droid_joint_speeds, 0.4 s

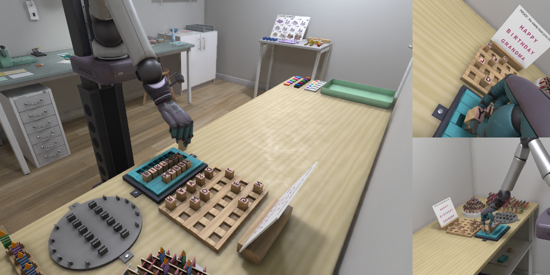R joints 30 46 19 115 -1 -14 -22, 531 -71 86, 0 0 -100, 100 3 0, 6, tips 15 32 124, 16 62 125, 7 45 63, -10 42 56, -22 41 51. Torso joints 751. Camera 1024 -537 503, -55 66 -51, 76 65 2

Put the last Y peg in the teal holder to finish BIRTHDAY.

[-0.04, 0.16, -0.04, -0.01, 0.02, -0.20, 0.00, 1.00, 0.000, 0.000, 0.000, 0.000, 0.000, 0.000, 0.000, 0.000, 0.000, 0.000, 0.000, 0.000, 0.000, 0.000, 0.000, 0.000]
